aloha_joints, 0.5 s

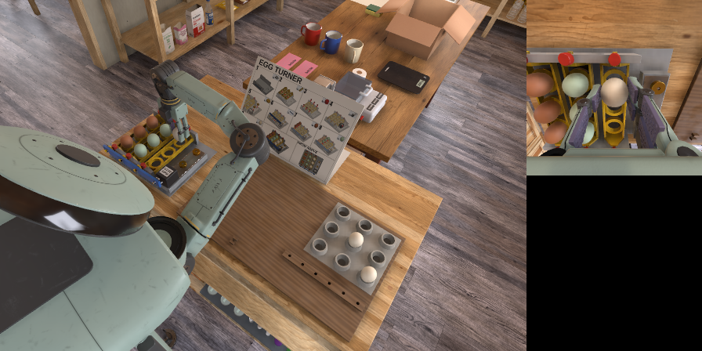R joints -4 111 -87 93 -69 92 86, 541 420 87, 0 0 -100, 21 -98 0, 40. Torso joints 618. Base. Camera 144 -388 985, 44 41 -80, 73 -68 4
[-0.072, 1.938, -1.513, 1.620, -1.203, 1.605, 1.497, 0.34, 0.618, 0.000, 0.000, 0.000]

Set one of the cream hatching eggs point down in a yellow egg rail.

[-0.070, 1.907, -1.548, 1.648, -1.236, 1.565, 1.509, 0.32, 0.618, 0.000, 0.000, 0.000]
